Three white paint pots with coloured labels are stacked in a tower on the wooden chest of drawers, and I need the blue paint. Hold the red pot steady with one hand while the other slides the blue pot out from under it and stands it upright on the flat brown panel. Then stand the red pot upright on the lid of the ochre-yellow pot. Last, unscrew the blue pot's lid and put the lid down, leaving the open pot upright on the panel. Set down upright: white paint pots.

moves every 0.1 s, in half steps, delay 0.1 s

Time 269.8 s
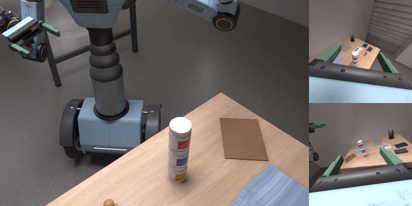C542 R413619451581507442442515420110e366672530 L528577450470529409407513534110e572628521

hold
L499512494
L499530486
L502554473502500501500
L504576461502500504500
L500592456
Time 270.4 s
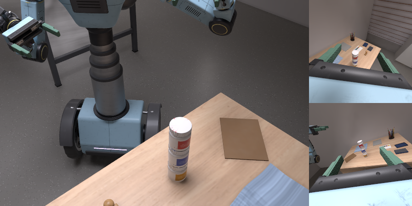C542 R413619451581508442442515420110e366672530 L529588444470529409407511535110e567638523

L496602458502498501500
L495606459502498501500
L496606461502498504500
L499606460e448548540
L498606462502498501500
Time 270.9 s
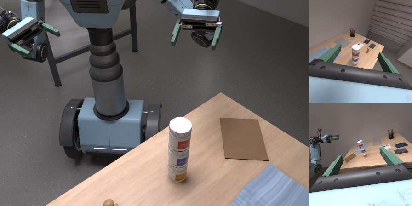C542 R413619451581508442442515420110e366672530 L528616433470529409406508534110e552655533

L499608463503498503500
L498608465
L498610467502500504500
L499610470502500504500
L499610470
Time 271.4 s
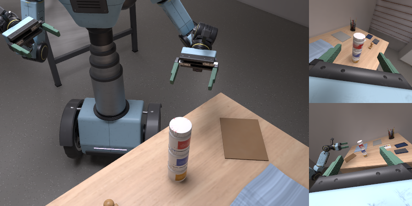C542 R413619451581508442442515420110e366672530 L528642424470530410406505533110e542662539

L497608469503498503500
L497608469502498504500
L497608469502498504500
L497606472
L493602474503500503500
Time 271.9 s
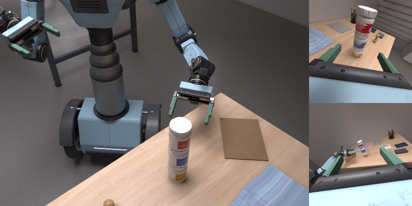C542 R413619451581508442442515420110e366672530 L527671415470530410405502532110e535666539

L494592476
L494578479500500503500
L494562485
L496544489
L498526493
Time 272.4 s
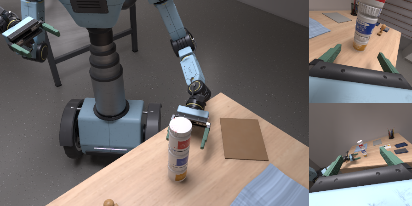C542 R413619451581508442442515420110e366672530 L526693410469530410405500532110e532668534

hold
hold
L498502499502500501486
L494508485
L487516469
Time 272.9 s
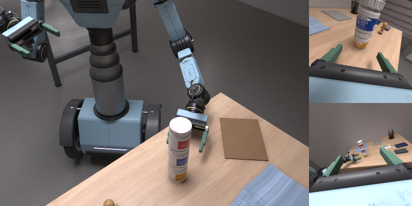C542 R413618451581507442442515420110e366672530 L526696408469531410405500532096e531668531

L480522452
L478524442
L476520438e471502434
L477516440
L479512447
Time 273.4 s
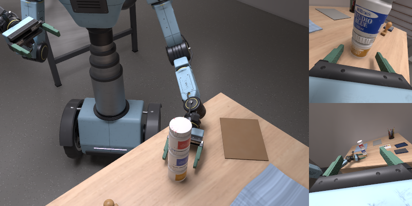C542 R413619451581508442442515420110e366672530 L521701395469531410405500532096e526669518

L483508452
L488506464
L492504475
L495502488
hold
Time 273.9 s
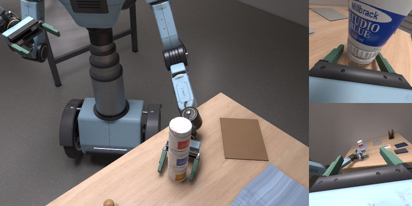C542 R413619451581508442442515420110e366672530 L517702384470531410405500532096e522667506

hold
hold
L502500501500500500461
hold
hold
hold
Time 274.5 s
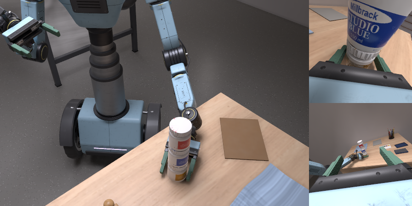C542 R413619451581507442442515420110e366672530 L517702385470531410405500532072e522667506

hold
hold
R511506496500500503500 L498494499
R530518492502500504500 L497486500500500500490
R553532487504500508500 L493482505
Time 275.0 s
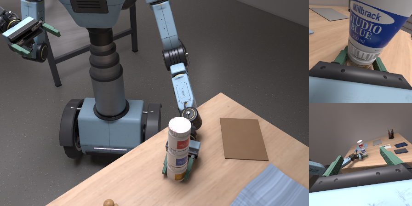C542 R415620450581509442442515420110e368673530 L517702385470531410405500532063e522667506

R573544480505502512500 L487482513
R587550474506502515500 L475488521
R592552470506502515500e560502485 L467492527
R592550467506500515500e563498480 L462496531
R593548463504500517500 L462496531
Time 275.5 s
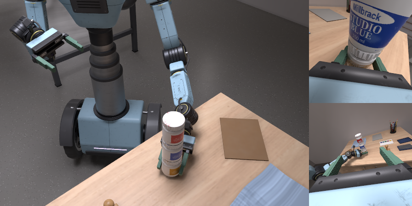C542 R436632444579521442439511421110e381673526 L511700389470531410405500532063e521670513

R593548457506502518500 L462496531500500500500
R592548455507502519500 L462498531
R591546453507502519500 L462498531
R589544449507502519500e533476439 L467498527
R586540449507502516500e506470421 L472498524
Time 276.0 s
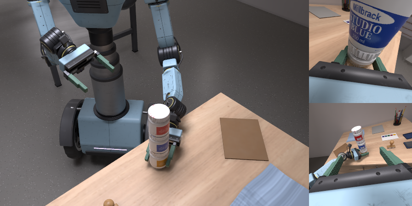C542 R461645432573537443437505423110e395669515 L500700398470531410405500532063e514673522

R578536450506500515500e491464414 L477500518
R564530457504500514500e491462423 L484502513
R552524465504502511500e498466436 L491506508
R539518475504502508500e504472454 L495510503
R527512481e503478468 L499512502
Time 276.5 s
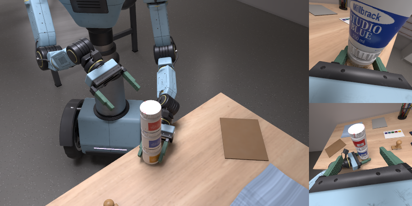C542 R478653422568548444436501423110e394661499 L496701401470531410405500532063e512673525

R515506489502500501500e501486483 L502508501
R505504497e501494493
L499502502
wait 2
L500498500
hold
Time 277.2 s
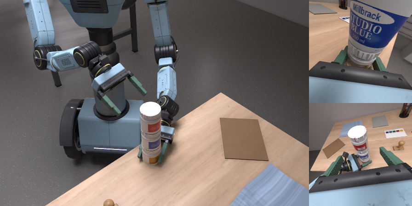C542 R482655419566550444436500423110e395658494 L496702401470531410405500532063e512673524

hold
hold
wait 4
R500498500500500500475 L500500500500500500527
hold
hold
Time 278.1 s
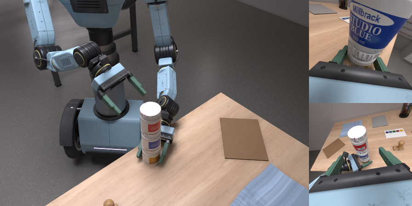C542 R482655419566550444436500423098e395658494 L496702401470531410405500532078e512673524

hold
R503502497 L499498502
R513510490e499490486 L500488503
R525516479e497478472 L502474501497500500500
R536522470e502466460 L502456501496500502500
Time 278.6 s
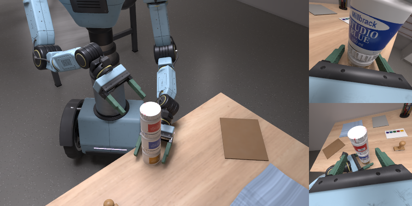C542 R484656417566550444436500424085e395657493 L496700401469531410405500532090e512673525

R545522465e510458454 L502442501496500502500
R548520462e517450452 L502440501494500501500
R545514462e521446455 L502444501494500501500
R540510468e524450462 L502452501496500502500
R535506474e526456472 L502462501496500502500
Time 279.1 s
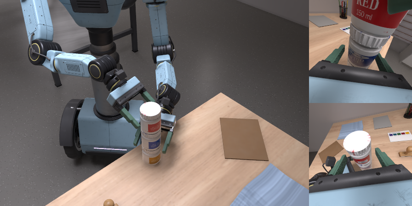C542 R497661407566550444435500424085e400643480 L496685402469526409405500532090e509674527

R525504479e522466479 L500472500
R517502486e516474487 L500482500
R508502494e508488494
Re504496498 L500496500
hold
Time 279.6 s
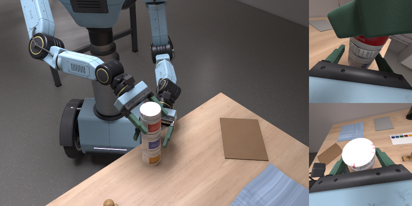C542 R501662403566550444435500424085e403637477 L496681402469525408405500532090e508674527

hold
R500502500499500502474 L500502500499500502468
hold
hold
hold
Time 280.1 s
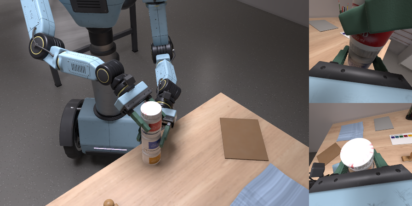C542 R501662403566550444435499424063e403637477 L496680402469524408405500532063e508674527

R500500500501500498492 L500500500
hold
L500500500501500498493
R500496500
R500492500e495490491 L500498503
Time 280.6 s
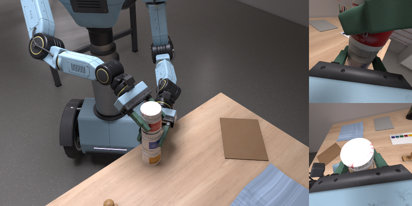C542 R501662403566550444435500424063e403637477 L496680402469524408405500532063e508674527

R500488500e493486486 L504494511
R500490500e493488489 L508492525
R502492501 L515492541
L521494556
L523496566
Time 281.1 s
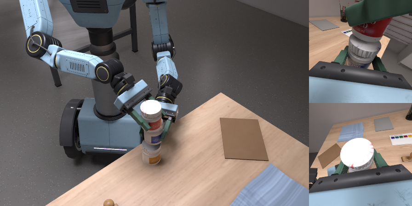C542 R501660403566550444435500424063e402635475 L499679410469525408405500532063e510674535

L526498569
L537502562499498502500
L549504551499494502500
L570510532498486499500
L588514513500476500500
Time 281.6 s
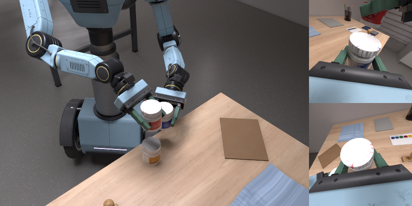C542 R501660403566550444435500424063e402635475 L511680425473524407404500527063e517670551

L601516503500472500500
L608518501500470500500
L614520501500470500500
L614520501500472500500
L614520501501472498500
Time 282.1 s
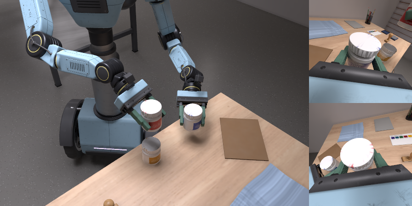C542 R501660403566550444435500424063e402635475 L537685426496524403400499504063e518669552

L612518502501470498500
L611518501500470500500
L610520503500470500500
L610518503500472500500
L601518503500474500500
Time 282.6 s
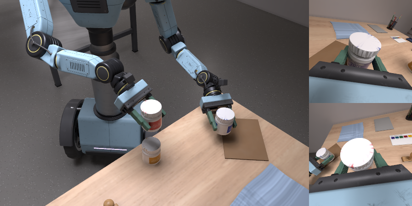C542 R501660403566550444435500424063e402635475 L570690426524524406403500475063e521670544

L581520502500478500500
L558524502501484498500
L530530501501492498500
L510534500
L502530501
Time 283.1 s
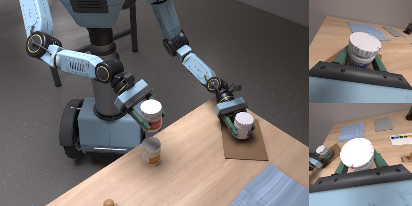C542 R501660403566550444435500424063e402635475 L583697427535524410407500464063e526669540

L500520500
L499510502
hold
L499508502
hold
L500500500500500500500
hold
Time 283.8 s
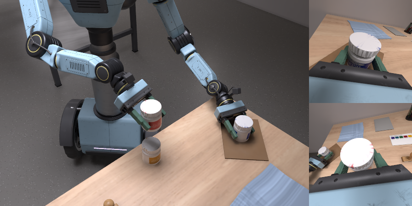C542 R501660403566550444435500424063e402635475 L584699427535523409407500464063e530668541

hold
hold
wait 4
L500500500500500500533
hold
hold
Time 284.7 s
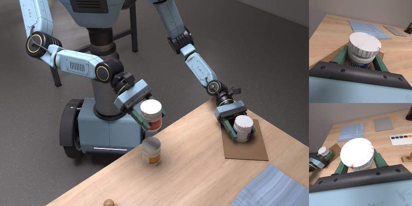C542 R501660403566550444435500424063e402635475 L584699427535524409407499464076e530668541

hold
hold
Re497492495
Re492484488
Re490480484
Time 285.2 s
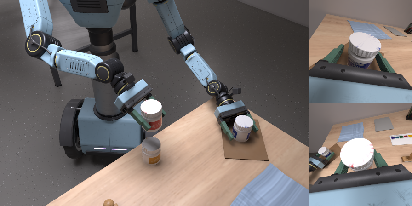C542 R501660403566550444435500424063e401633474 L584699427535523409407500464096e530668541

R499508502 L495500509
R499522502 L490500525503500500500
R499540502 L482500547
R500556500 L473492566
R500562500 L463486573500502500500
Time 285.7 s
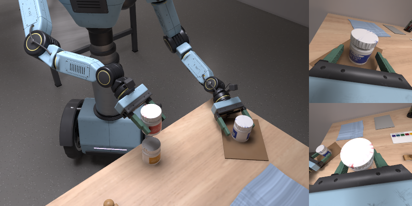C542 R501668403566550444435500424063e402635474 L580699436535525410407500464096e523669549

R500560500 L445484561500508500500
R500550500 L423488533500516500500
R500540500 L404494496500524500500
R500530500 L395498470503528500500
R500522500 L391500459503530500500
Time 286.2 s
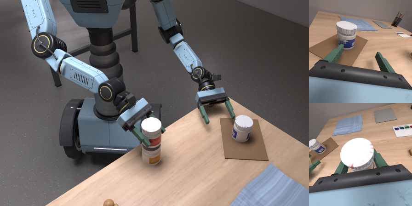C542 R501681403566550444436500424063e406638478 L558697441520526406402501479096e518666561

R500514500 L390500458502532501500e516500490
L391500462502532501500e521498487
L393500463503534500500
L398500467503534500500
L402500471504532501500
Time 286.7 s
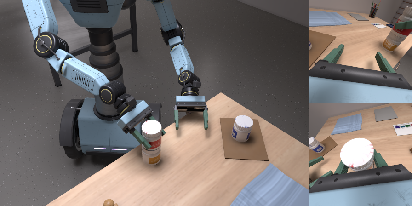C542 R501682403566550444435500424063e407638478 L532697432495528404400501506096e521667557

L404500472504526501500
R499504502 L410498474503522500500
L421498479502518501500
R500504500502500501500 L436500483500516500500
L452502489500514500500
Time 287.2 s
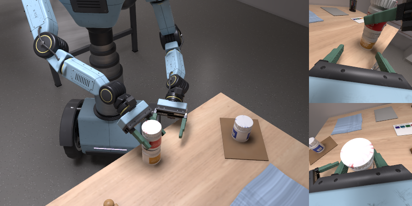C542 R501682403566550444436500423063e407638478 L509697425475531408404500527096e519670550

L471500491
L487500497502504501500
hold
hold
hold
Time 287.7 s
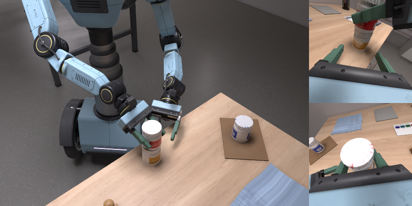C542 R501682403566550444436499424063e407637478 L503697424469531410405500532096e519670547

R500500500500500500500
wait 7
R500500500500500500524
hold
hold
hold
R499500502
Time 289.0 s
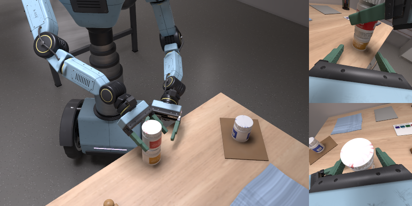C542 R501682403566550444436499424087e407638478 L503697424470531410405500532096e519670548

R488496511
R474490522 L500500497
R455478533 L493504486
R447468542 L485508472
R440456547503500503500 L478512458
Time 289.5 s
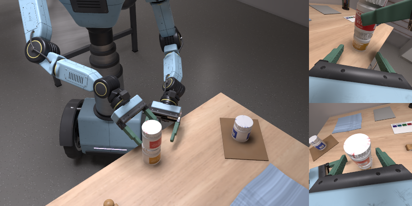C542 R494679409566550444436499424087e398643479 L502697422469531410405500532096e519670546

R442446548508500506500 L475514448
R450442544511500512500 L478512445
R459444536511498515500e457472477 L479508447
R470452527511498512500e471468476 L483504452
R475462521509500510500 L485504459
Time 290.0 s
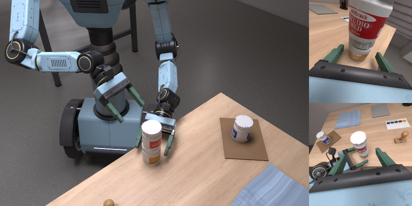C542 R480665420562559448436500423087e380644477 L497700408470531410405500532096e514673533

R483472514506500508500 L489504470
R490480512503500505500 L491502480
R495490506 L496500489
hold
hold
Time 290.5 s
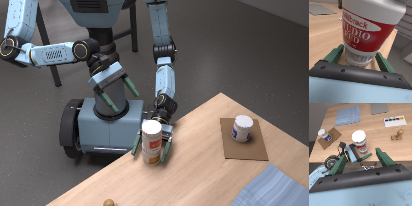C542 R477659423558564450435500424087e377639474 L495701402470531410405500532096e511673525

hold
L500500500500500500461
hold
hold
hold
hold
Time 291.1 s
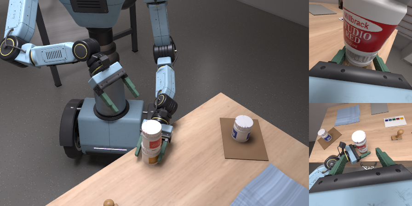C542 R477659423558564450435500424087e377639474 L495701402470531410405500532065e511673525

hold
R497498500503500500500 L500496500
R497494500506504499500 L500490500
R493490502507510498500 L504486498500500500490
R491486505510516498500 L508484494
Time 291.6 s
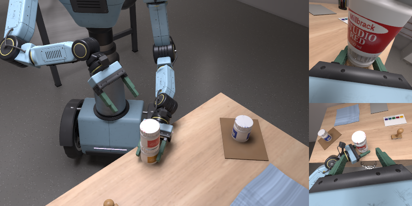C542 R476658423557565450433503426087e377639474 L495700402470531410405500532063e511673525

R485482506515522497500 L513488490
R483476504518526497500 L519492487
R482474506521530497500 L524498484
R480474509522532495500 L525498479
R480474509522532495500 L526498478
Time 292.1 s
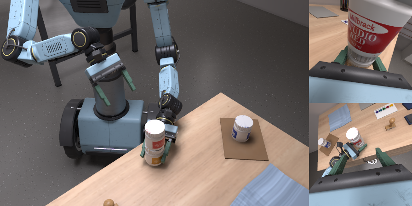C542 R472652425548571449419515444087e379639474 L499698398470531410405500532063e513673523

R480474509521532497500 L528498479
R481472507521530497500 L529498480
R481472510522530495500 L528498479
R480474509522532495500e507472482 L528498479
R481474510521532497500e495454472 L528498479
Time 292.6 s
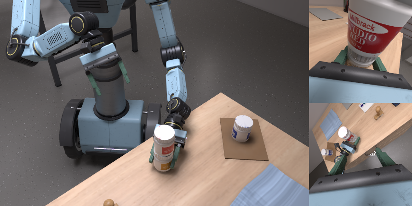C542 R467645427537580452408528474087e384637473 L507698392470531410405500532063e520670517

R480474509521530497500e490446471 L528498479
R481474510524530496500e490448474 L525498479
R478474511524532496500e492446475 L525498482
R480474512521530497500e489446478 L523500485
R483474512519528495500e490448481 L519498487
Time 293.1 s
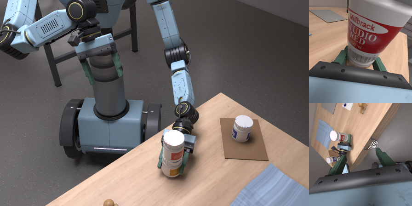C542 R461637430527588461406533511087e381621465 L515698387470531410405500532063e524667509

R484478510518526497500e492456485 L515500489
R486482507517522498500e496464489 L511502493
R491484505513518497500e495474493 L508504494
R493488505510512498500e495484496 L504506495
R495494503506508499500e495484496 L501508498
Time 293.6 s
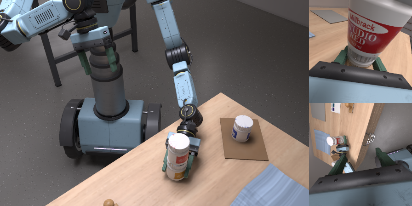C542 R458633432522592467411533532087e380613462 L517699384470531410405500532063e525666507

R496496502503504500500 L502510501
R496496502503504500500 L500508500
L500506500
L499504502
hold
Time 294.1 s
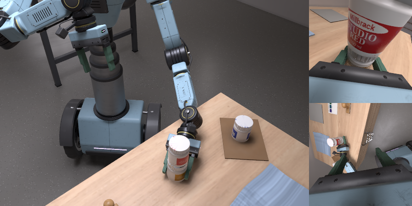C542 R457632432521593469413532536087e379611462 L518701384470531410405500531063e524666506

hold
L500500500
hold
hold
hold
L500498500
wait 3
L500500500500500500533
hold
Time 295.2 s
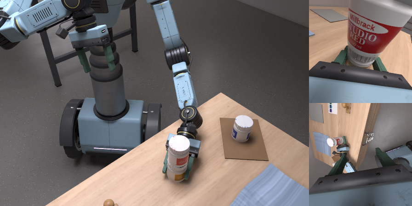C542 R457632432521593469413532536087e379611462 L517701384470531410405500531063e524666506

hold
hold
hold
hold
L502500504
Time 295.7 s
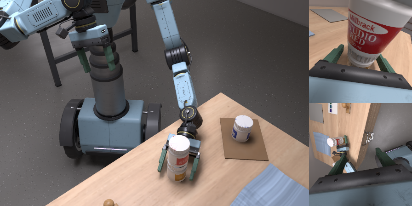C542 R457632432521593469413532536087e379611462 L517701384470531410405500531096e524666506

L506500521
L515498541
L523492563
L531486578
L538484589497494500500
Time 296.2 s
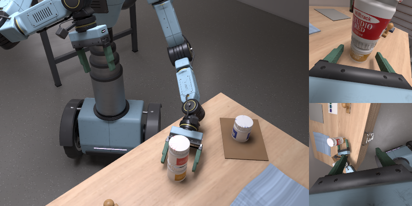C542 R457632432521593469413532536087e379611462 L522699397470532410405500531096e530668520

L546484595497488500500e515502604
L555486593497482500500e502498603
L566488586497474500500e492496595
L575492575497470500500e481496583
L582494568496468499500e475498568
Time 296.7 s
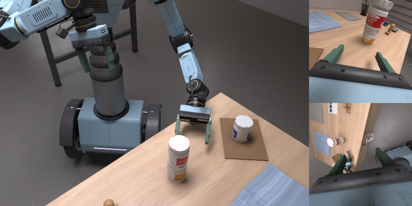C542 R457632432522593469413532536087e379611462 L535696419485530406401500516096e531667541

L590494564496466499500e475496558
L594496565497466500500
L594496565497468500500
L589496561496470499500
L579498555497472500500
